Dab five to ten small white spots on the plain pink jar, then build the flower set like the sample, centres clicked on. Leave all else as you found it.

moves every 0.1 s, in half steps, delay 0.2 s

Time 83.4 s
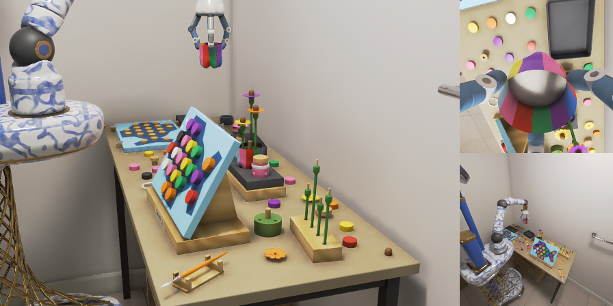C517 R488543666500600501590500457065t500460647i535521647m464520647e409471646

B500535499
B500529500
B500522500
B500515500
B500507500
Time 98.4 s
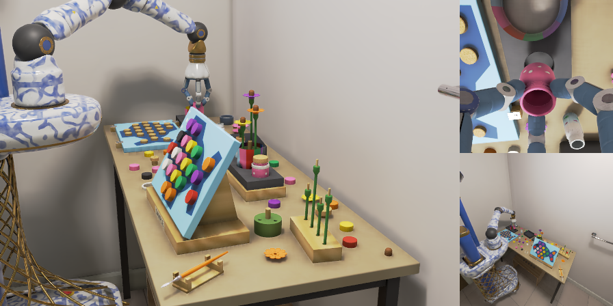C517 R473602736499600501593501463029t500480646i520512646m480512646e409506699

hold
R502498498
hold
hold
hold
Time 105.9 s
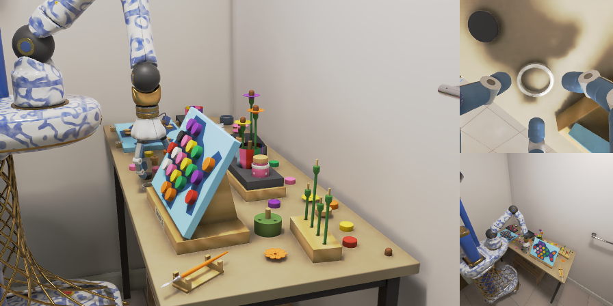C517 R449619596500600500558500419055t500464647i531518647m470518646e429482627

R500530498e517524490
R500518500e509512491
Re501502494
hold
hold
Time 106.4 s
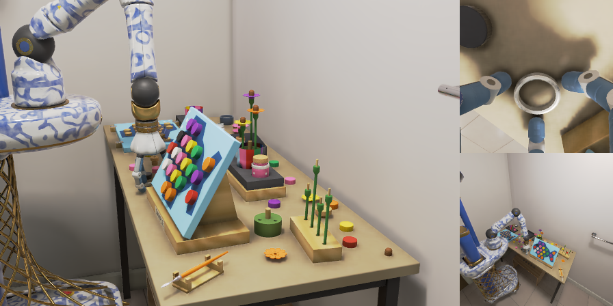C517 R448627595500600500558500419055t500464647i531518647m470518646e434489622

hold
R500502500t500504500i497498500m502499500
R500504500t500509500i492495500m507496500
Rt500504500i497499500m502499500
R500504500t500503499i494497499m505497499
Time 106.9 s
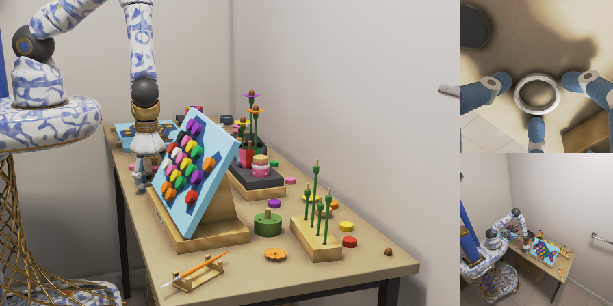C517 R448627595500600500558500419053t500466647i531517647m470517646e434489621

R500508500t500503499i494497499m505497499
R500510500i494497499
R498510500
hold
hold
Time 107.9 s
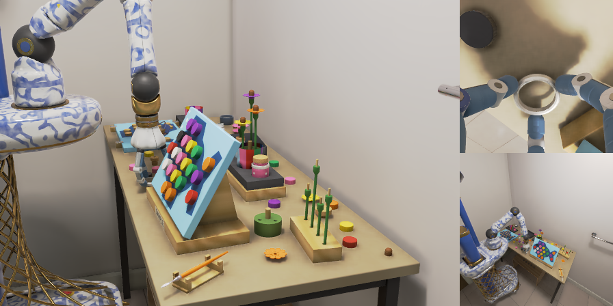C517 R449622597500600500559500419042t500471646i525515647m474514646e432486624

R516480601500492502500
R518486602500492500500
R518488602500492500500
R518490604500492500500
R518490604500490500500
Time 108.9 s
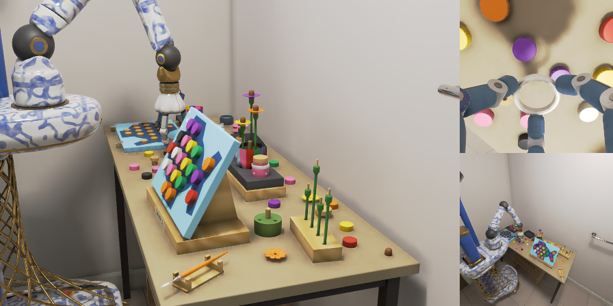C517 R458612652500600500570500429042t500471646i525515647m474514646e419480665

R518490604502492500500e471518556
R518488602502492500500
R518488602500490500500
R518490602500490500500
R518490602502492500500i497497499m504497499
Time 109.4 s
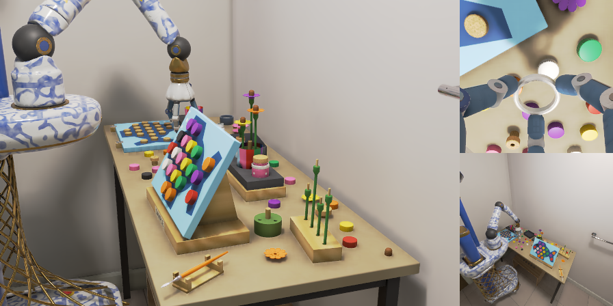C517 R464609680500600500576500435042t500471646i525515647m474514646e411484681

R518490604502492500500
R518490602502492500500
R518490604502492498500
R518490604502492498500
R518490601502492500500
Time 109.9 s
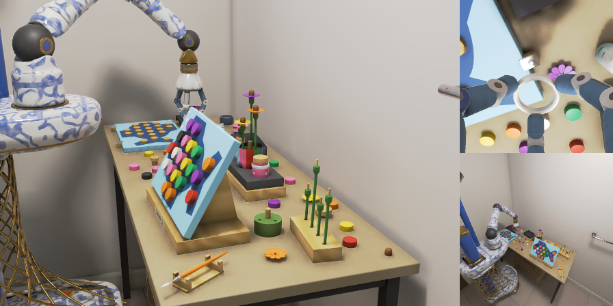C517 R469606709500600500581500441042t500471647i526514647m475514646e407492692

R517490597502492500500
R515492579502492500500
R510494555
R506498527502498500500
hold
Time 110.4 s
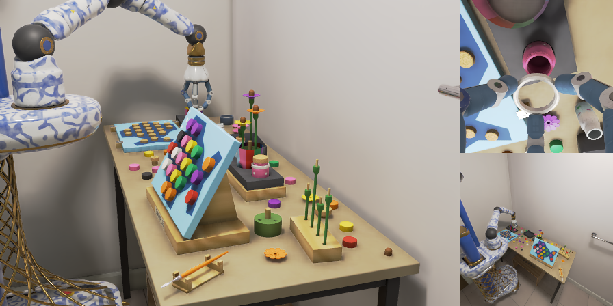C517 R473604735500600500585500447042t500471647i526514647m475514646e409506700

hold
hold
R500498500
hold
R502498500
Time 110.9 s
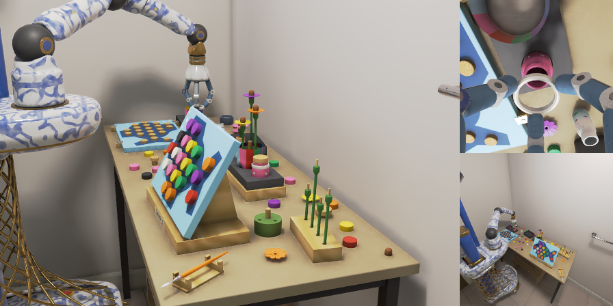C517 R473604736500600501585500448042t500471647i526514647m475514646e409507700

R502498500
hold
hold
R500516500
R500532500498500498500e498522512
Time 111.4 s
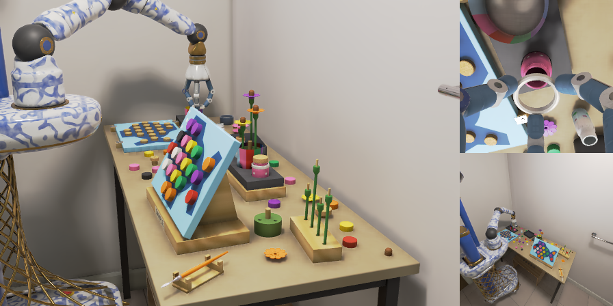C517 R474603736500600501585500448042t500471647i526514647m475514646e409507700

R500532500
R498524500
R500518498
R500516500
R500518500
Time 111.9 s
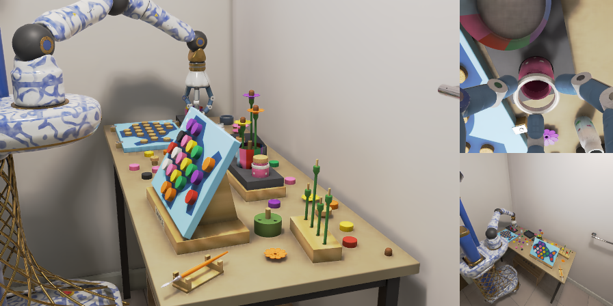C517 R474611736501600500585499447042t500471647i526514647m475514646e409511701

R500518500
R500518500
R500516500
R500510498
hold
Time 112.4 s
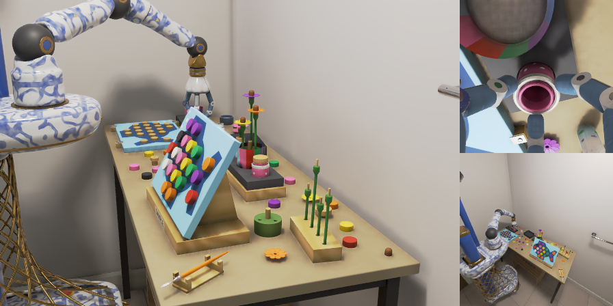C517 R474615736501600500585499448042t500471647i526514647m475514646e410514702

hold
Ri496499498
hold
hold
R500500500
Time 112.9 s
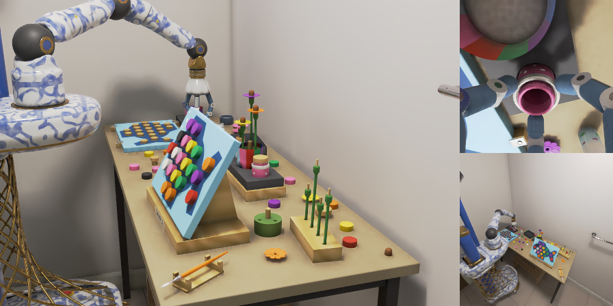C517 R474616736501600500585499448042t500471647i526514646m475514646e410514702

hold
hold
Rt500501500i498499500m502499499
Rt500499500i500500501m501500500
Ri501501500m499501500
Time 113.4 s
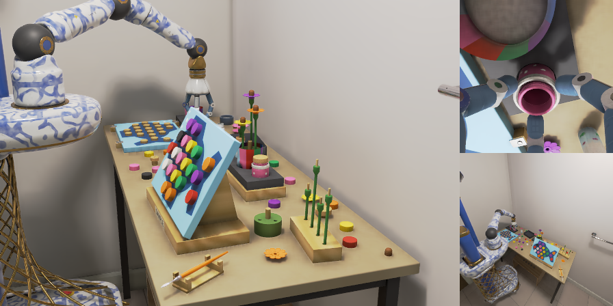C517 R474616736501600500585499448042t500471647i525514646m474514647e410514702

Rt500498500i501501500m498501500
Rt500498500i502501499m498501500
Rt500497500i503502500m497501500
Rt500495500i504502500m496503500
Rt500496500
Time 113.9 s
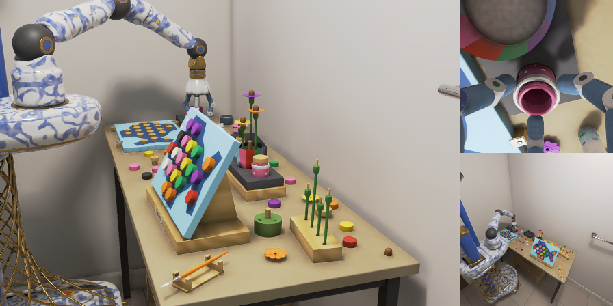C517 R474616736501600500585499448047t500469647i527515646m472515647e410514702

Rm498502500
hold
hold
hold
R502474498
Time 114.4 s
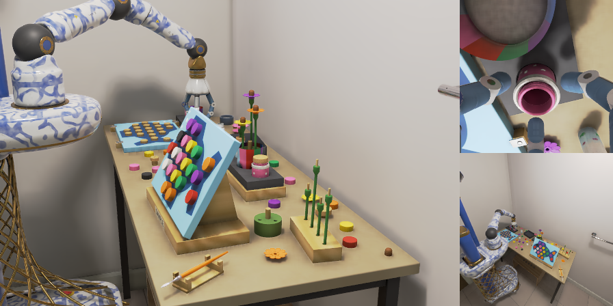C517 R474616736501600500585499448055t500464647i531517646m469517647e410514702

R505448491t500501500m501500500
R515434466i499500500
R528430442
R538438424
R541448414
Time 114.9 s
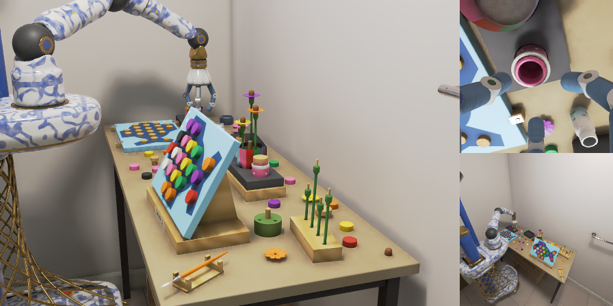C517 R476605731501600500585499448054t500465647i530517646m470517647e410508700

R544454409e519466461
R546454409500498500500e521472463
R544456409
R544456411
R544456409
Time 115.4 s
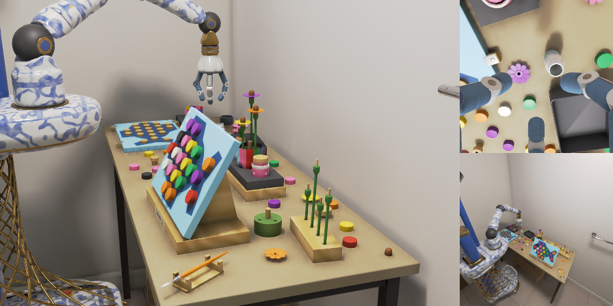C517 R488591707501600501586499448053t500465647i530517646m470517647e414496689

R544456409
R544456409500500502500
R544456409
R546456409
R544456411
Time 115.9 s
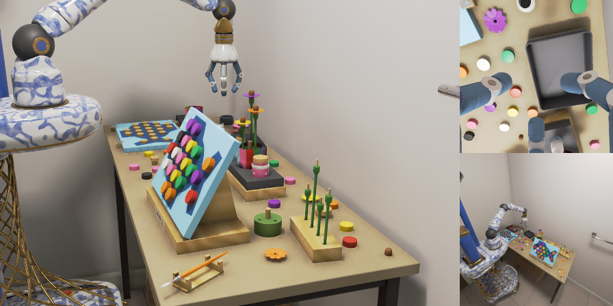C517 R500579682500600501586500448053t500465647i530517646m470517647e421491677

R544456409500498500500
R546456409e534516453
R544458411
R544458411
R544456409
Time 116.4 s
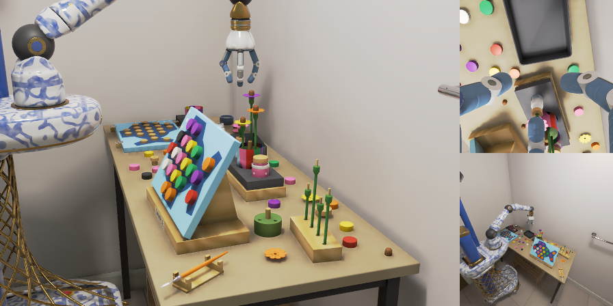C517 R512567657500600501586500449053t500465647i530517646m470517647e430492663

R543460413
R535468431
R525478450
R513488474
R505496491500498500500
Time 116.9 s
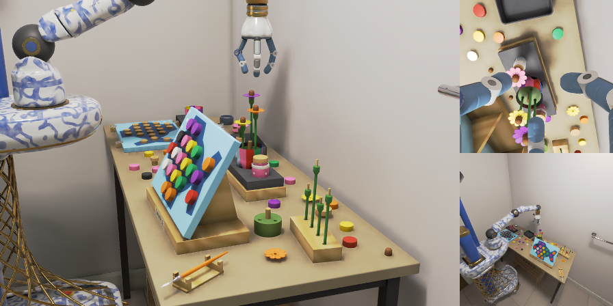C517 R522556635500600500586500449053t500465647i530517646m470517647e441501645

hold
hold
hold
R498500502 B500496500
B501488500
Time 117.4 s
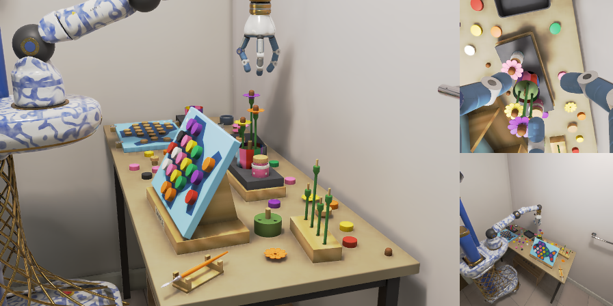C517 R524555633500600500586500450053t500465647i530517646m470517647e443505640

B502479500
B503471500
B503463500
B503457500
B504451500
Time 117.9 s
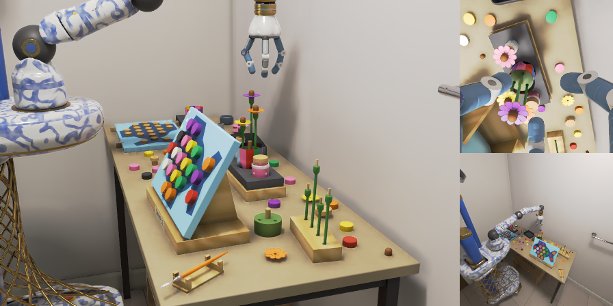C517 R527555624500600500587500450053t500465647i530517646m470517647e446505633

B505446499
B505443499
B505441500
B505440500
B505440500
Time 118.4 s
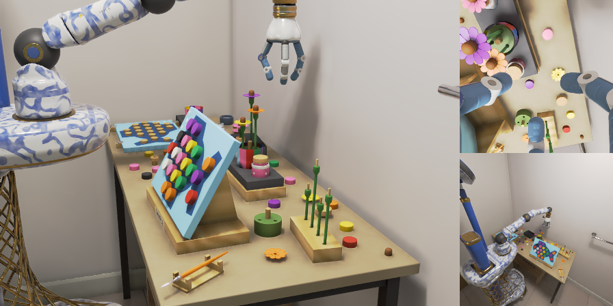C517 R540555594500600500586500450053t500465647i530517646m470517647e460505602

B504443500
B504445500
B504450499
B504454500
B503461500
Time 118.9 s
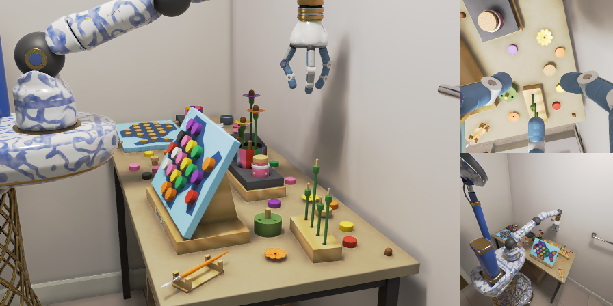C517 R550555568500600500586500450053t500465647i530517646m470517647e469505578

B503468500
B502476500
B501484500
B501493500
hold
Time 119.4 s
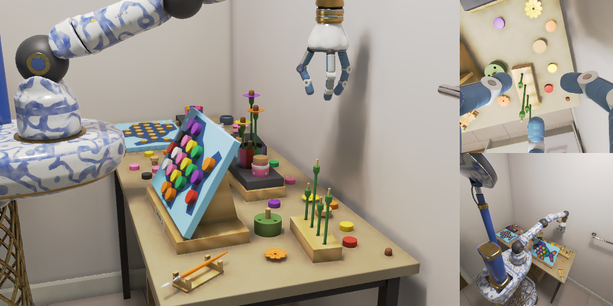C517 R557556551500600500586500450053t500465647i530517646m470517647e477505559

hold
hold
hold
hold
hold
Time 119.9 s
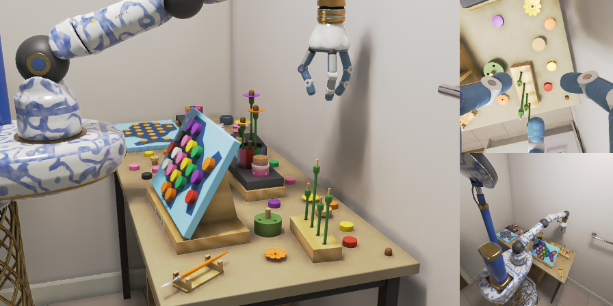C517 R558555550500600500586500450053t500465647i530517646m470517647e478505558

R500524498
R500550498
R502574500
R502592498
R501600496
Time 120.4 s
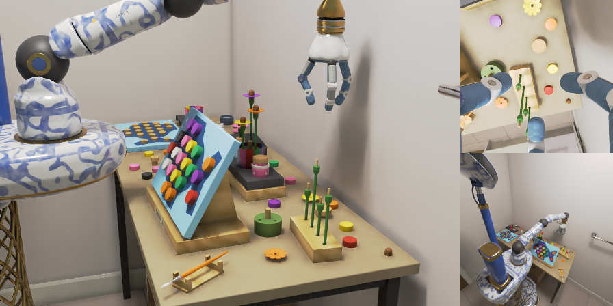C517 R558563550500600500586500450053t500465647i530517646m470517647e477504560

R502604498
R502602498
R502600498500502498500
R502600498
R501596496
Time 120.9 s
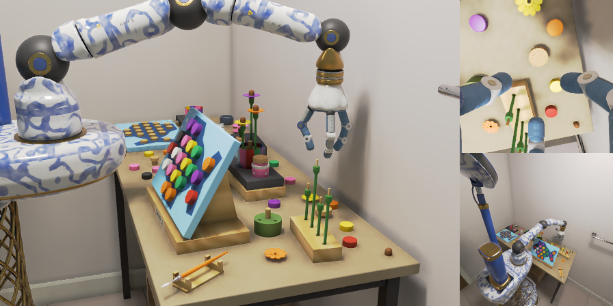C517 R558591549500600500586501450053t500465647i530517646m470517647e479511563

R501576496
R500552498
R500526500
hold
hold
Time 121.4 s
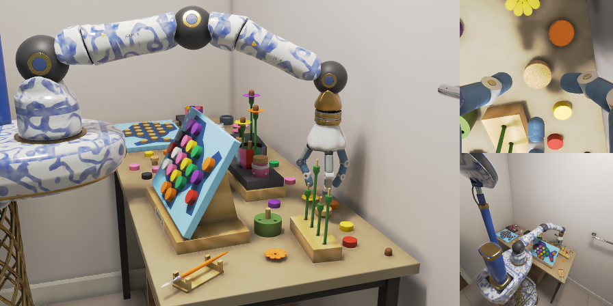C517 R558611549500600500586500449053t500465647i530517646m470517647e482522562

hold
hold
R500518498
R501538496
R501548494
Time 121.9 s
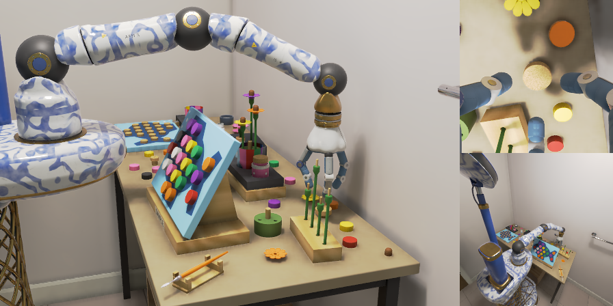C517 R559612549500600500586500449053t500465647i530517646m470517647e483522562

R499546496
R498540498
R500532500
R502518500
hold
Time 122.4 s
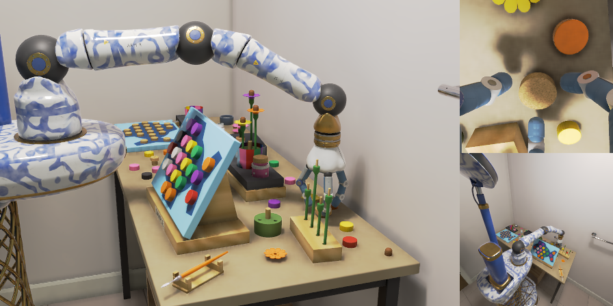C517 R559624548500600500586500449053t500465647i530517646m470517647e484530561

hold
hold
Rt500506500i496498500m505497500
hold
Rt500506500
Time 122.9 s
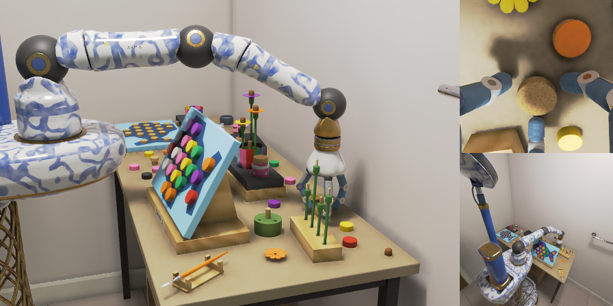C517 R559625548500600500586500449053t500465647i530517646m470517647e484532560

Rt500506500i496498501m505497500
Rt500506500m505497500
Rt500506500i496498500
Rt500506500i495497500m505497500
Rt500502499i498499499m502499499
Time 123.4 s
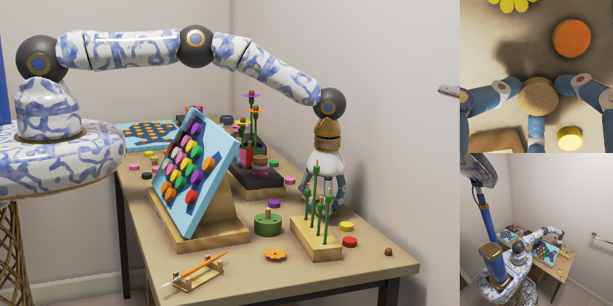C517 R559625548500600500586500449037t500476647i524514647m477513647e484532560

Rt500507497i491494496m509495496
Rt500512494i484490492m516491492
Rt500516493i480488490m520488490
hold
hold
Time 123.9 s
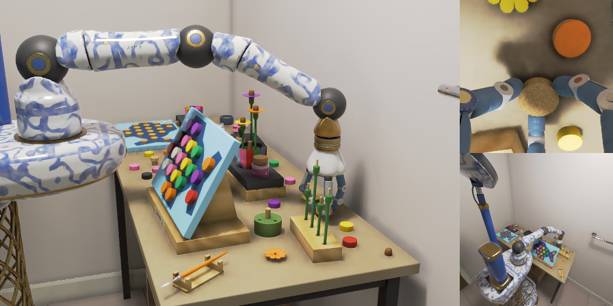C517 R559625548500600500586500449033t500477646i522513646m479512646e484532560

Rm519489490
hold
hold
R500476500e498488512
R500448500e496468513
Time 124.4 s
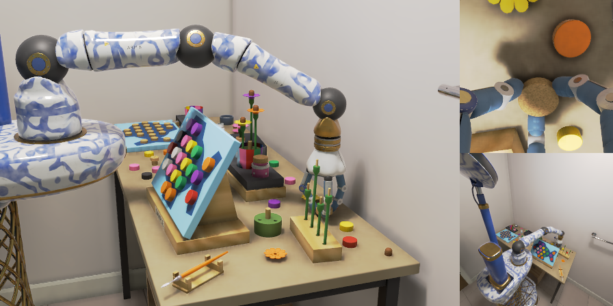C517 R559625548500600500586500449033t500477646i522513646m479512646e484532560

R498420502
R498402502
R498394502
R498394502
R497394506
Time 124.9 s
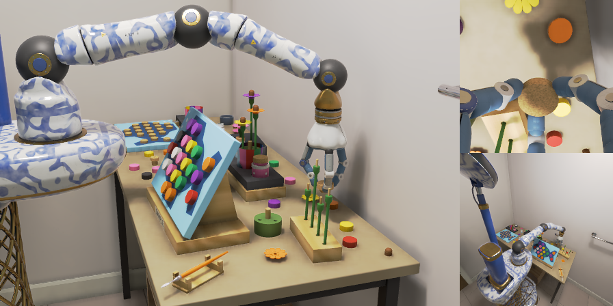C517 R559604548501600500586499449033t500477646i522513646m479512646e481518563

R495394509
R493396511
R492396513
R490396517
R487400524500500502500
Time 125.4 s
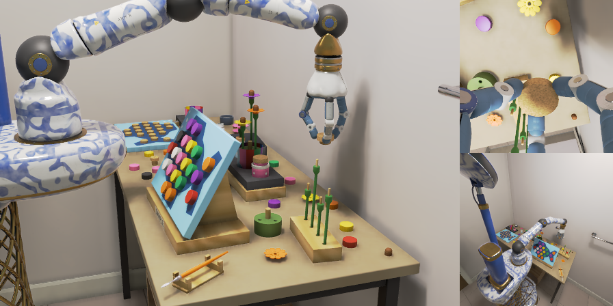C517 R557575551501600500586499449033t500477646i522513646m479512646e477504563

R483404535
R476416548
R465444569e468460545
R455472585i481490491m519488490
R450490594500498502500
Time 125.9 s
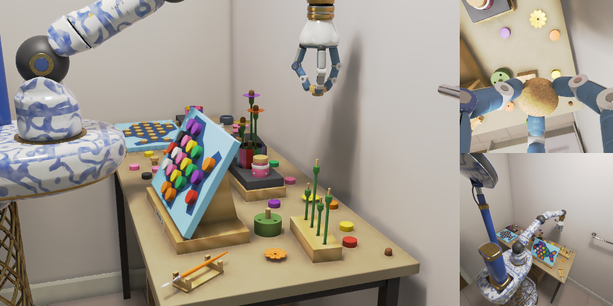C517 R553553560501600500586500449033t500477646i522513646m479512646e472496565

R452498591
R452500593
R450500594
R450498594
R452498591500500502500
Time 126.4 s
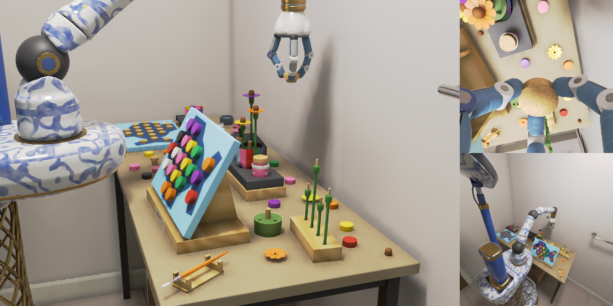C517 R540551585500600500586500450033t500477646i522513646m479512646e460485580

R452500591500498502500
R454500589e467496539
R461500572e474498532
R474500548e485500520
R487498524
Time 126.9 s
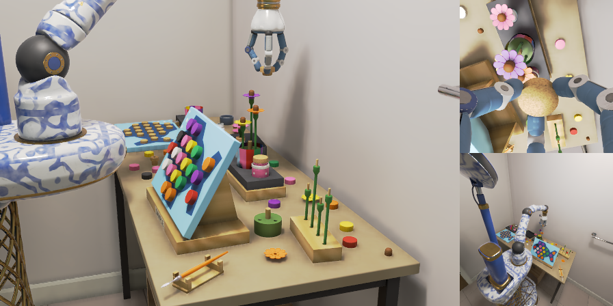C517 R527551610499600501587501450033t500477646i522513646m479512646e449482591

hold
R500500500
hold
hold
B500505500
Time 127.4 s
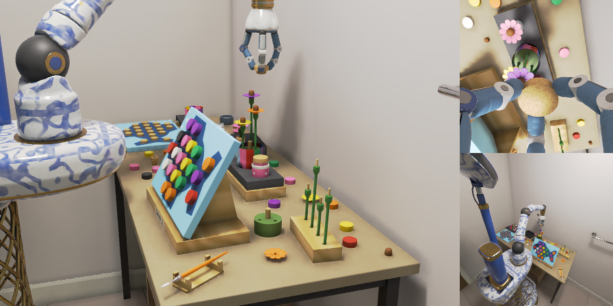C517 R524551615499600501587501450033t500477646i522513646m479512646e446481594

B500513500
B500521499
B501529499
B501536499
B501542500
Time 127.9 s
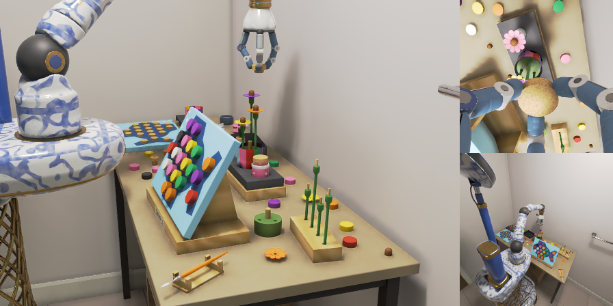C517 R522551622499600501587501450033t500477646i522513646m479512646e444481602

B500545500
B500548499
B501548499
B501547499
B501545499
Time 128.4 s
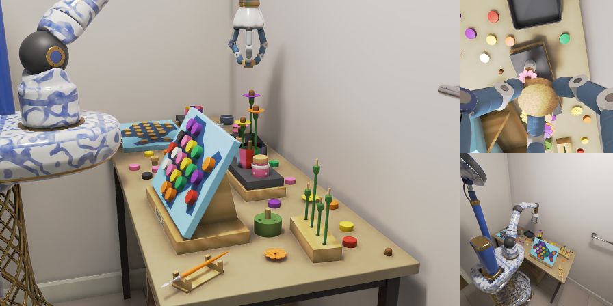C517 R516551643499600501587501450033t500477646i522513646m479512646e438481620

B500541499
B500534500
B500528500
B501520500
B501511499
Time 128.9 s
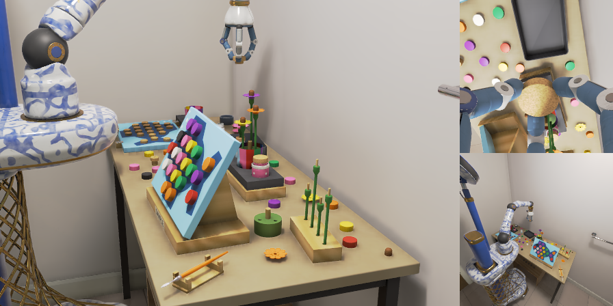C517 R509551664499600501587501450033t500477646i522513646m479512646e432481642

hold
hold
hold
hold
R489500522
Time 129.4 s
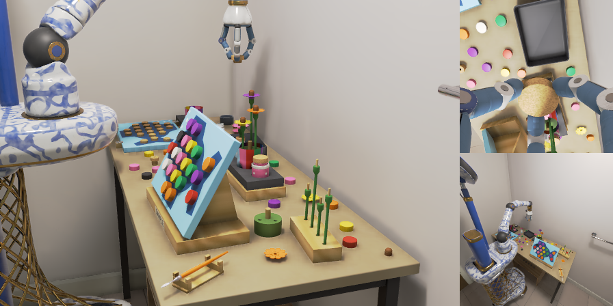C517 R509551668499600501586501450033t500477646i522513646m479512646e430481648

R476500546
R463498570
R455498585
R452500593
R452500593
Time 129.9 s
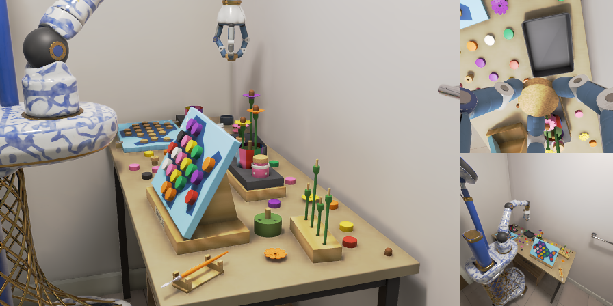C517 R503551680499600501586501450033t500477646i522513646m479512646e428481651

R452500593
R452500593
R452500593
R452502591i482489492m520489490
R452506591
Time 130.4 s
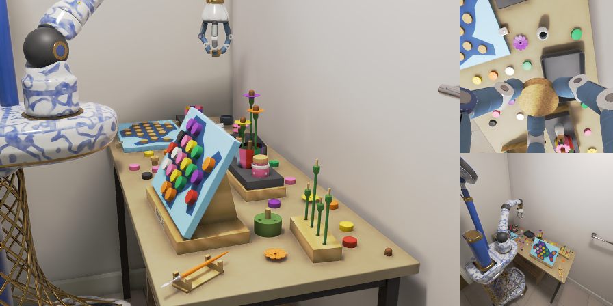C517 R490551706499600501586501450033t500477646i522513646m479512646e422486660

R454514589
R462542574
R470572561
R480590543
R486598528e488538528
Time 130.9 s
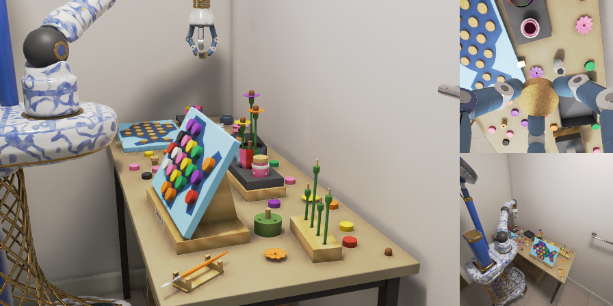C517 R478557729499600501586501450033t500477646i522513646m479512646e421497669

R490602517
R492604513
R495602509
R499596504
R500578502
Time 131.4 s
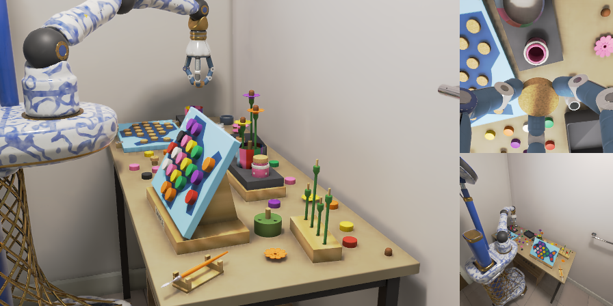C517 R474585735499600501586501450033t500477646i522513646m479512646e419508676

R500556500
R500526500
hold
R500500500t499515493i481491491
hold
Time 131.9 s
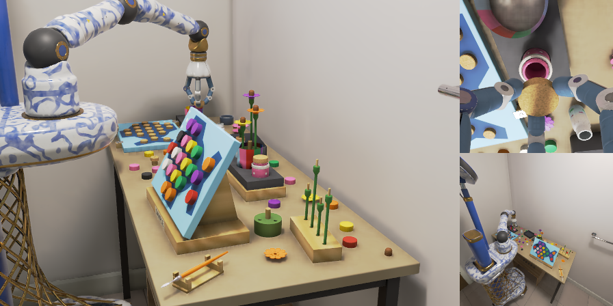C517 R474601736499600501586501450033t500477646i522513646m479512646e420516679

R498502500
R497516505498500500500
R497532508498500498500
R497534508498500498500
R497526506
